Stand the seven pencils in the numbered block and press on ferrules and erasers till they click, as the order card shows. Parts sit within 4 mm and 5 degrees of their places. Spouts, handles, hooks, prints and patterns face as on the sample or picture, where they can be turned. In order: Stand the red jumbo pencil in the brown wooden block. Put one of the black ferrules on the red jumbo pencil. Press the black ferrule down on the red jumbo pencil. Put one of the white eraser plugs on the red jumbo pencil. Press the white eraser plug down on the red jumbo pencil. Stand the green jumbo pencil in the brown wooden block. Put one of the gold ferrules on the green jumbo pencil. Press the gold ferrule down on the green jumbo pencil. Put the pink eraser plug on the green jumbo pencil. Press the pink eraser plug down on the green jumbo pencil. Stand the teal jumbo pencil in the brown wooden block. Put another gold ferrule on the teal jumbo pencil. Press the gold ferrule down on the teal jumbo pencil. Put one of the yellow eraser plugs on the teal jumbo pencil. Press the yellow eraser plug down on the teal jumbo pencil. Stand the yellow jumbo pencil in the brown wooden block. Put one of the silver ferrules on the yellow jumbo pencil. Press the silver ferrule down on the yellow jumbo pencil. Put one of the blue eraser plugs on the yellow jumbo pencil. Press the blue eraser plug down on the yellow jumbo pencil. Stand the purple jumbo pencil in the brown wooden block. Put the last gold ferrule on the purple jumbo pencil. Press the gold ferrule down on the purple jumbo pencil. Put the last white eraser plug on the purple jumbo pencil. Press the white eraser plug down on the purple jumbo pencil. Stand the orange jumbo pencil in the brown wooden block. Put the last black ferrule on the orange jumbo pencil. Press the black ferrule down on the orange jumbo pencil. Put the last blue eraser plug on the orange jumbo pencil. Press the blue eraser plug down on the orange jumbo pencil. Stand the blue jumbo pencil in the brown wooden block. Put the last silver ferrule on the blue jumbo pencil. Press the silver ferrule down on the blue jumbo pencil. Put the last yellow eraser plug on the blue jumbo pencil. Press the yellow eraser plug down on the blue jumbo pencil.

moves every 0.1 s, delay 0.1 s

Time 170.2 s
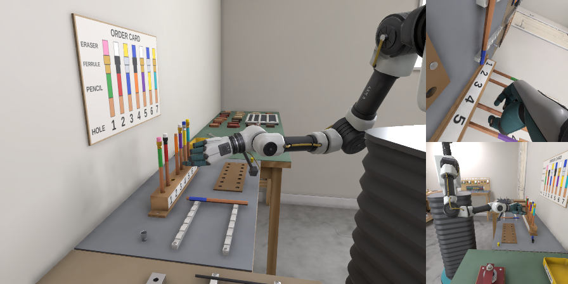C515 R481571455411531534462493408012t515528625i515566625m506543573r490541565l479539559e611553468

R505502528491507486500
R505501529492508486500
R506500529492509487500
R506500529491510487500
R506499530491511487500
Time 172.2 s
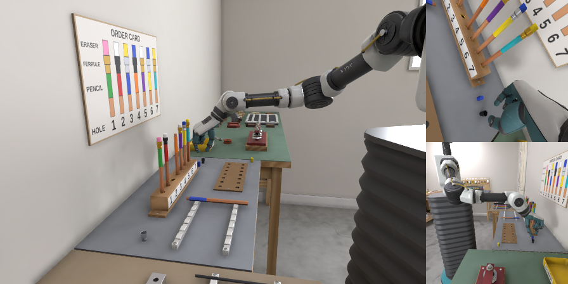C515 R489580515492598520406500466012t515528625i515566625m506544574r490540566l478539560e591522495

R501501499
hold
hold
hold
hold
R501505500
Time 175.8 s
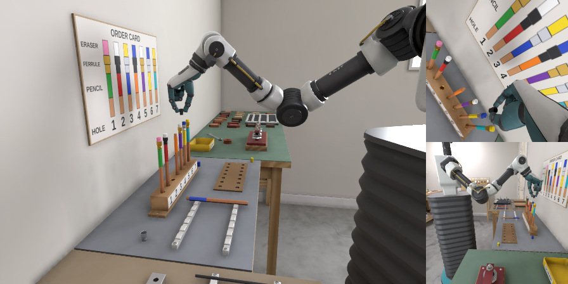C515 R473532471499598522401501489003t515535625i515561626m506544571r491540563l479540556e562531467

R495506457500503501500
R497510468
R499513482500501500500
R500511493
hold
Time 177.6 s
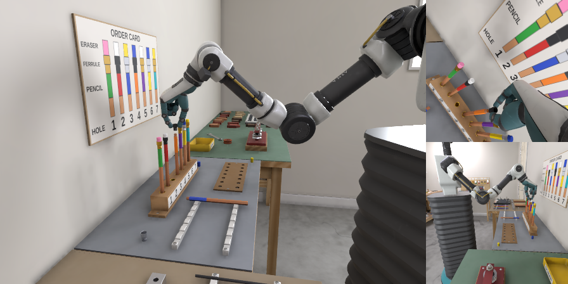C515 R471541454499598521400500492003t515535625i515561626m506544571r491540563l479540556e559539446

R502507499t501502499m500500499
R501505499
R501502499
hold
hold
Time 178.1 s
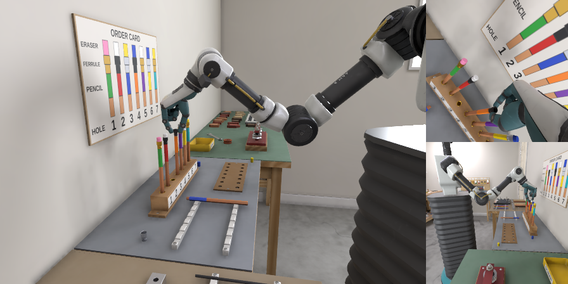C515 R471545455499598521400500493003t515534624i515561626m506544570r491540563l479540556e561541446

R502499499t500501500i500499500
Rt499500500i500501500
Rt500498500i500502500
Rt500497500i500503500
R502495499
R502492499499500500500m500500501r500500501l500500501
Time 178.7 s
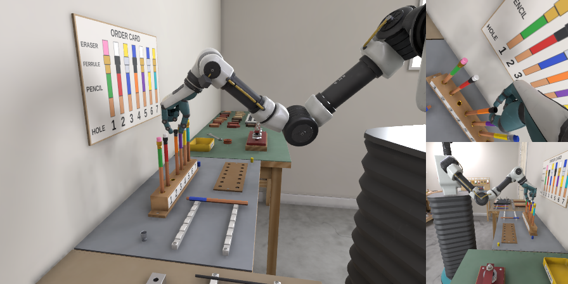C515 R471545455499598521400500493007t515532624i516563626m506544570r491540563l479540557e562541446

R501490499497500500500i499500500m500500502r500500502l500500502
R501489500496500500500
R500490501494500500500m500500502r500500502l500500502
R498492501493500500500t500505500i501494500m500500502
R499496500493500499500
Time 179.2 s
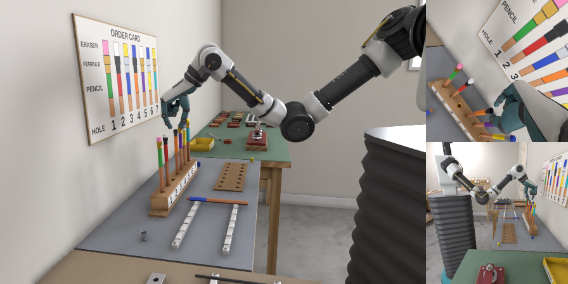C515 R471541455499599514400500493008t515531624i515563626m507544573r491540565l479539559e560539449

R500499500492501499500t500505500i501493500
R501500500492500500500t500505500i501493500
R501500501493500500500t500505500i501494500
R502500500496500500500t500505500i501494499
R502500499i500497499
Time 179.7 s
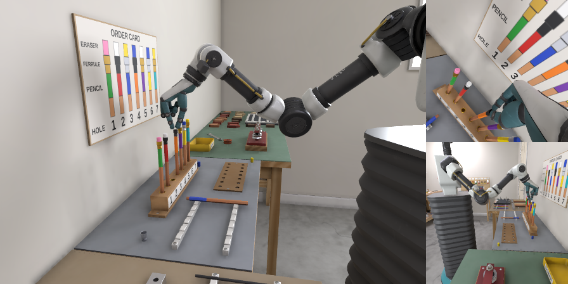C515 R470542455500600501400500493000t515539625i517553626m507544574r491540566l479540559e561536456

R501504498t500505498i501493498m500500499l500500499
R501509498m500500497r500500497l500500498
R501515499t500506498i501492498
R502522500t501507498i501492497m500500497l501500497
R502526500m500500497r500500497
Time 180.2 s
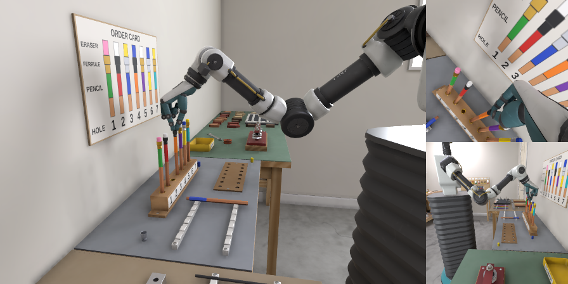C515 R470543454498600501400498493000t514541624i517551626m507544571r491540563l478540557e562537456

R501527500i501491497m500500497l501501498
R500521500m500500497r499500497l500500498
R500514500
R500513499m500500497r500501498l500500498
R501512499
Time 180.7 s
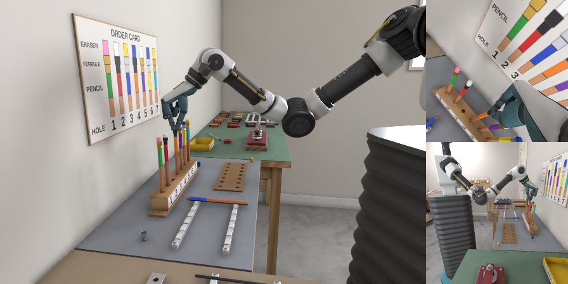C515 R470543455498600500400498493000t514542624i517551625m507544567r490540560l479540554e562537457

Rl500501498
Rr499501499
Rl500501499
R501511499r499501499
R500503499r500501499
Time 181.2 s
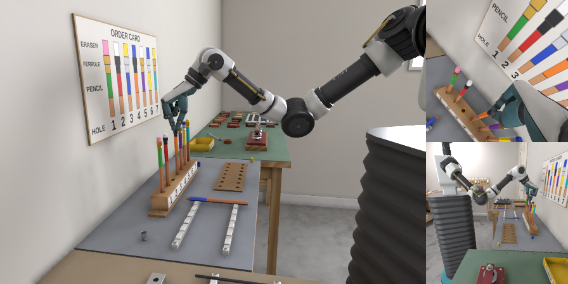C515 R470543455498600500400498493000t514541624i517551625m507544565r490541558l478541552e562537457

R500494500
R502486507i501492497
R505479517501501500500
R508481531503502500500t501503498i500498499m500500502r500500502l500500502
R511486543504503500500t501495500i499509501m500500506r500497503l501497503
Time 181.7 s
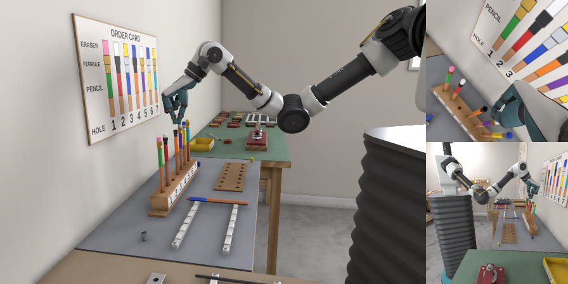C515 R471538460500600501400500494000t514539625i517549625m507544565r490542557l478541552e561534460

R511492549503503500500t501490500i498518502m500499508r500499504l500499504
R510497550502502499500i497519502m500500507r500499503l500499503
R508503548502501499500i499510499r500500503l500500502
R507510544502501499500t500497500l500500502
R507523537r500500502l501500502
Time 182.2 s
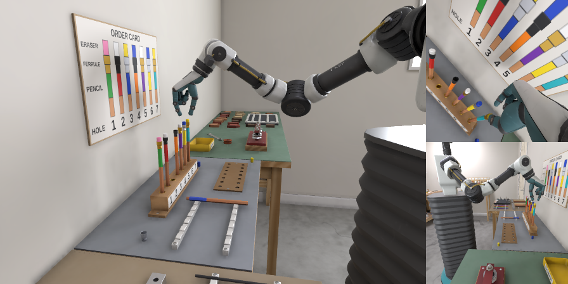C515 R476537487502600506400502498010t515529625i515565626m507544574r490540563l478539557e569525480

R508535530499499500500r500500502
R509543523498498500500r500500502l501500502
R510545519498498500500r500500502
R512546516498498501500
R513546515498498502500
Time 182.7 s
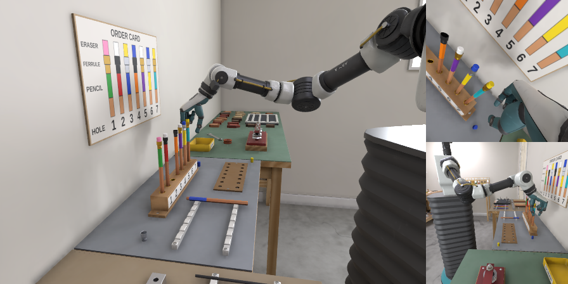C515 R480558501503600504400503495011t515528625i515565626m507544574r490540566l479539559e581523490

R513545513498499502500
R512542511498499501500
R509533506498499501500
R505522501
R503511499
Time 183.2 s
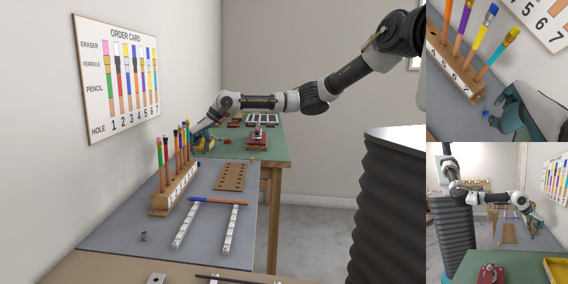C515 R486580507500600500400500493011t515528625i515565626m507544574r490540566l479539559e587526491

hold
R501498499
hold
hold
R499505499
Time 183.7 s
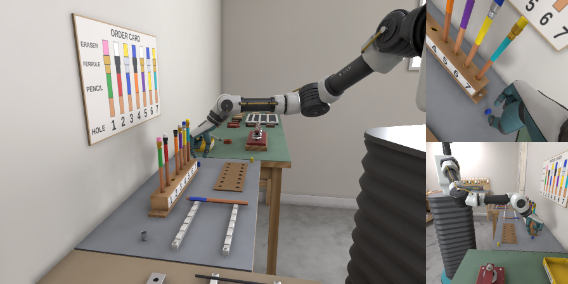C515 R486582507500600500400500493011t515528625i515565626m507544574r490540566l479539559e588528490

R498512498
R498514497
R500512498t500506500i501494500
R501507499
R501501500t500506500i501494500
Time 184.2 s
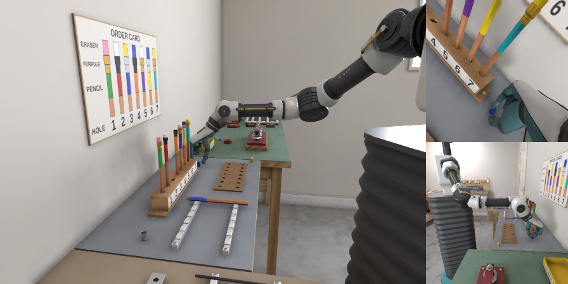C515 R485589507500600500400500493007t515531625i516562626m507544574r490540566l479539559e585531486

Rt499505500i500494500
Rt499505500i500494500
Rt500503499i500496499m500500499r500500499
R501499499m500500498r500500498l500500498
Rm500500497
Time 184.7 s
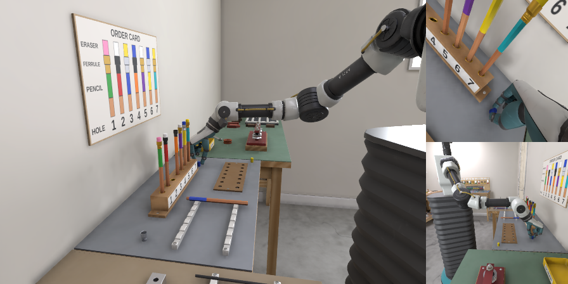C515 R485589507500600500400500493002t515534625i516558626m507544574r490540566l479539559e585531486

Rr500500498l500500498
R501493499
R501484498
R499471497501499500500
R496460495502496499500
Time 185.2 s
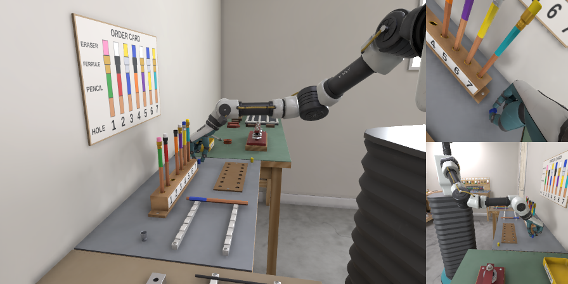C515 R485585507500600500400500493002t515534625i516558626m507544571r490540563l478539557e586530487

R493452491502493499500
R491448487501491499500
R492446485502490498500
R493444484502489498500
R494445484502488499500
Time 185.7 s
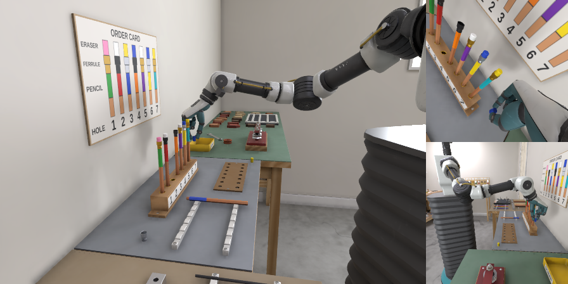C515 R481559502502600504402503478002t515534625i516558626m507544571r490540563l478539557e582522491

R496446483501487500500
R496450477500487500500
R495458469499486500500
R493470459499484500500
R492481451499484500500
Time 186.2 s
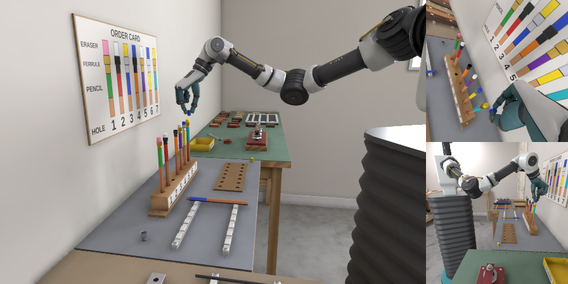C515 R477534489501600505411503455002t515534625i516558626m507544571r490540563l478539557e571516487

R491489446498483500500
R491494446497483500500
R491498448497484500500
R493503455498486500500
R495507468498490500500
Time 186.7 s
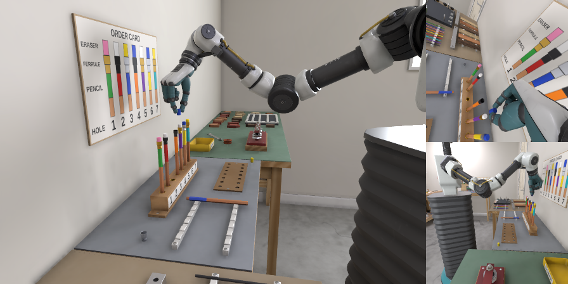C515 R472531462500600502429501430002t515534625i516558626m507544571r490540563l478539557e557520470

R498512482499495500500
R500511493500498500500
hold
R502499499
hold
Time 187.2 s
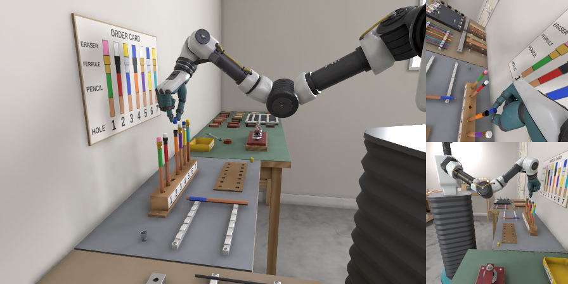C515 R470536455500600501435500424002t515534625i516558626m507544571r490540563l478539557e554523464

hold
R501504498
R501510498
R502511499
R502508499
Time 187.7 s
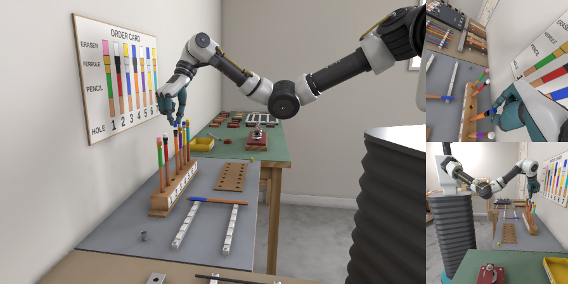C515 R470539454500600501435500424002t515534625i516558626m507544571r490540563l478539557e555524464

R501506499
R501505499
R502502499
hold
hold
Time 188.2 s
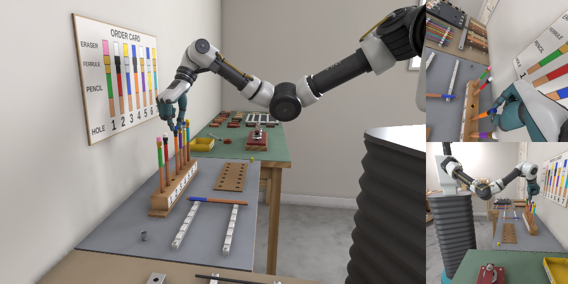C515 R471542454500600500434500424002t515534625i516558626m507544571r490540563l478539557e556526464

hold
R501498499t500502499i500499499
R501499499t499500500i500499500
Rt500498500i500502500
R502498500t500495500i499504500
R502495500
R502492500t500498500i499504500m500500501r500500501l500500501
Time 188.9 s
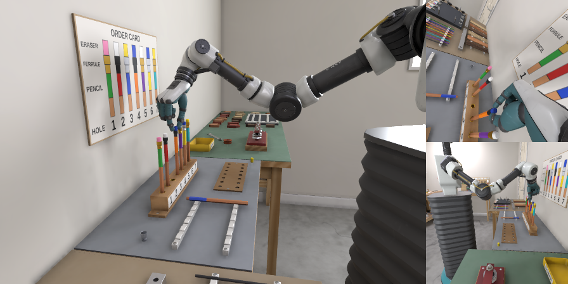C515 R471543455500600500434500424005t515532625i516560626m507544571r490540563l478539557e556526464

R502489499t500501500i500502500m500500502r500500502
R501489499l500500502
R501491498m500500502
R500494497t500506500i500494500r500500501
hold
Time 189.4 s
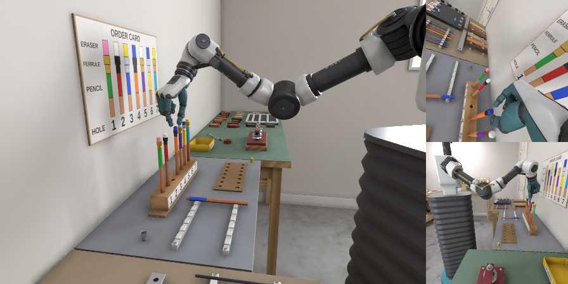C515 R471539455500600500434500425008t515531625i515563626m507544573r490540565l478539559e555524464

R501499499t500506500i501493500
Rt500505500i501493500
R502500499t500505500i501493500
Rt500505500
R501500499t501504499i501495499l501500500
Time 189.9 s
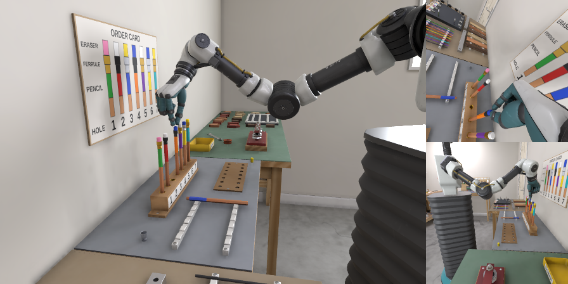C515 R470539454500600500434500424000t515539625i516554626m507544574r490540566l478539559e555524464

R501505499t501508497i501492497m500500498r500500498l501500498
R502510499t501506498i501495498m500500497r500500497
R502515499t500507498i501493498l500500497
R502523500t501507498i502491497m500500497r500500497
R501526500m500500497r500500497l500500498
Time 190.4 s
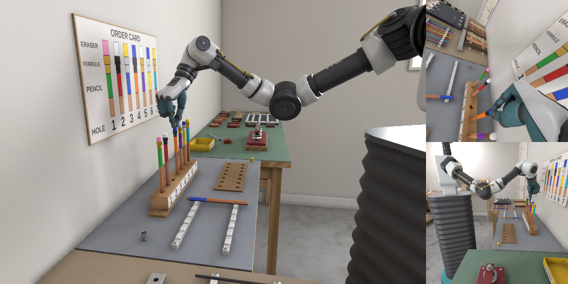C515 R470540454498600501434499425000t514542624i517552626m507544572r490540563l479539557e556525464

R501527501m500500497l501501498
R500520501m500500497r500501497l501501498
R500513500499500496500
R500512499m500500497l500501498
hold
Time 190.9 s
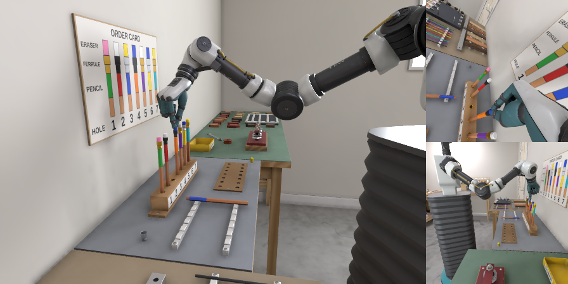C515 R470541454498600500434499425000t514543624i517552626m507544567r490541559l479540554e556525464

Rr499501499
hold
hold
hold
R500503500
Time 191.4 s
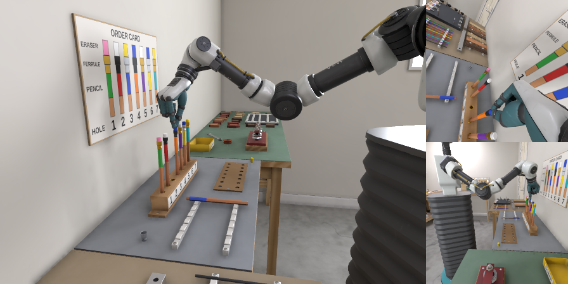C515 R470541454498600500434499425000t514543624i517552626m507544565r490542558l479541553e556525464

R501494499
R505491495499498499500r500501499
R511492489497495499500
R518503482495491499500t501503499i500496499m500500502r500500501l501499501
R523516476492487499500t501495500i499505500m500500506r500499504l501499504
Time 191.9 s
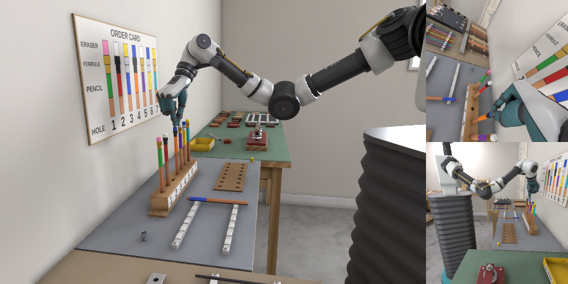C515 R472539452501600498437499422000t515541624i518551626m507544565r490542558l479541552e556525465

R525527474490485499500t501489500i498511500m500499508l500499503
R525533474489485499500t500490500i498512500m499500507l501498504
R525538478488485499500r500500502l501498503
R526540482488485499500r500500502l500499503
R528543485487486499500r500500502
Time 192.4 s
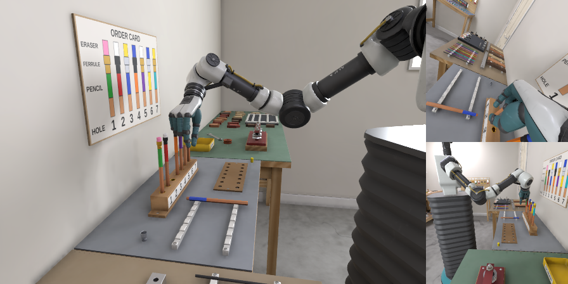C515 R485554439505598481459484410007t515531624i516563626m506544574r490541562l479539557e565533468

R530544486487487499500r500500502
R528541487488489500500r500500502
R524537488490491500500
R517530490494494500500r500499501
R508520492498497500500
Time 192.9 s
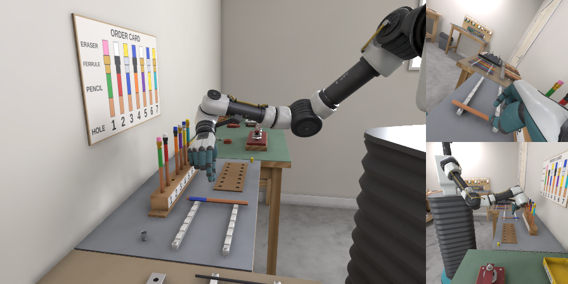C515 R499577431512592462480464409009t515530624i515564626m506544574r490541565l478539559e574540468

R503509495
hold
R501498499500500500500
hold
hold
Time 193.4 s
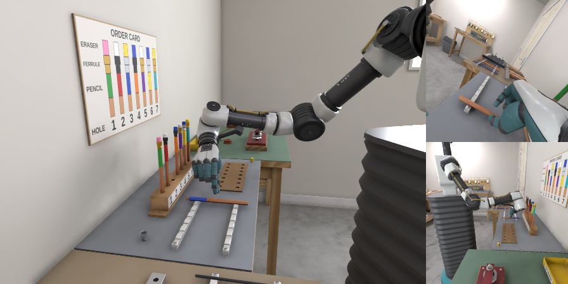C515 R501583429513591460482462409009t515530624i515564626m506544574r490540566l478539559e574542465

hold
hold
R500505496
R499512493
R499514492
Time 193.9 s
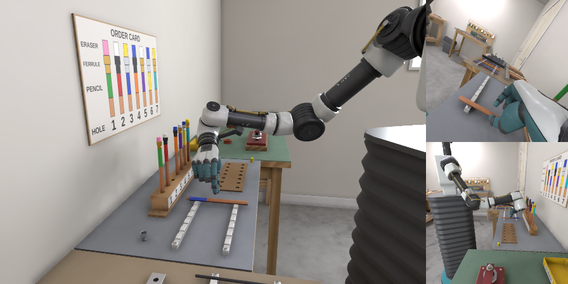C515 R501584429513591460482462409009t515530624i515564626m506544574r490540566l478539559e574542465

R500511493t500505500i500494500
R501506496
R501502498t500505500i500493500
Rt500505500i501493500
Ri500498499
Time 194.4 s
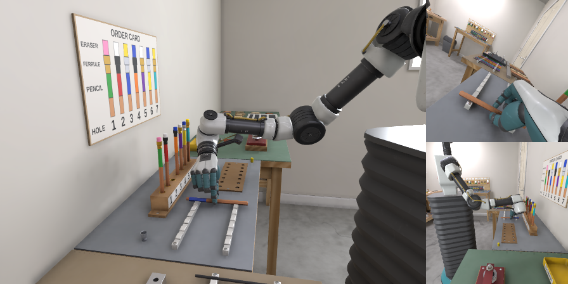C515 R500589426513591460482462409002t515534624i516559626m506544574r490540566l478539559e573544461

Rt500502499i501494498
Rt501504498i502492497m500500497r500501498l501501498
Ri501493498r500500497
Rt501507498i501493498m500500497r500500497l501500497
R502494501m501500497r500500497l500500498
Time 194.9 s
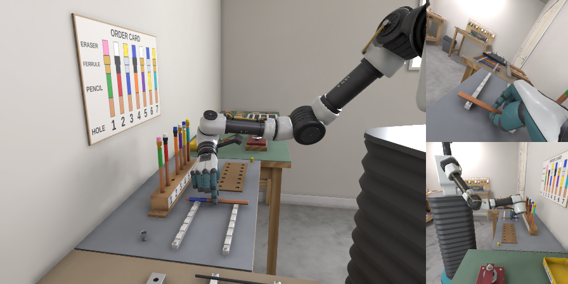C515 R500589426513591460482462409000t515535624i516556626m506544572r490541564l479539558e573544461

R502486504
R500480507501500502500t500506499m500500497r500501498l500501498
R497479508503501506500
R493479507505502510500
R490480507507503513500
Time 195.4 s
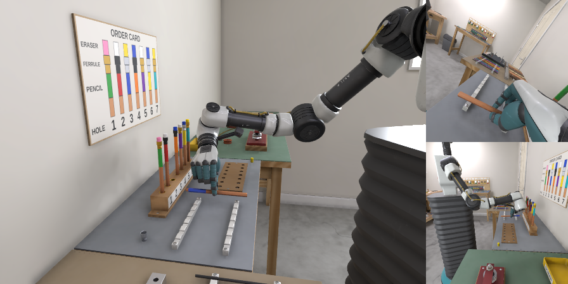C515 R499583429510592462483464408000t515535625i516556626m506544568r490541561l479540554e575542465

R489482506508504515500
R488484506508505516500
R488486506508505516500
R489486506508504517500
R489486504508504517500
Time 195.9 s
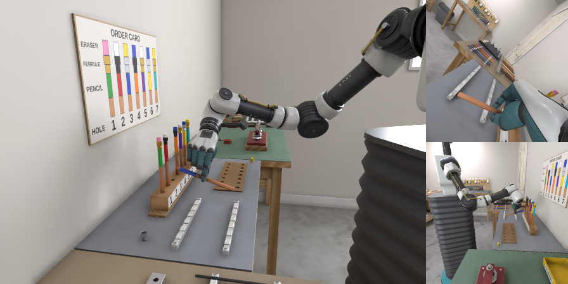C515 R492574434482595476485473405000t515535625i516556626m506544568r490541560l479540554e580541472

R489487503508505516500
R490487503508505516500
R490487503508505517500
R490488503508505517500t502506498m500500499r500501499
R491488503508505516500
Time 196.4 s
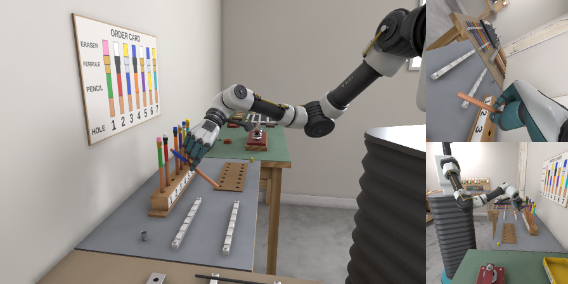C515 R484568437452587493483483403000t515535625i516556626m506544568r490541560l479540554e587542475

R491487503508505517500
R491488503508505517500
R492488503508505516500
R492488503508505516500
R493488503507505517500
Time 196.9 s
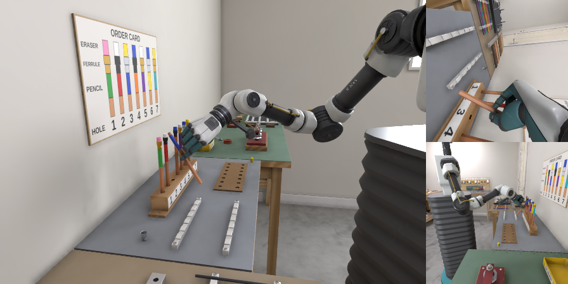C515 R478561440428569510478491403000t516535624i516556626m506544567r490542560l479540554e592546473

R493489503507506517500
R493490502508506517500
R493491502508505517500
R492493501507505517500
R491497500507505516500
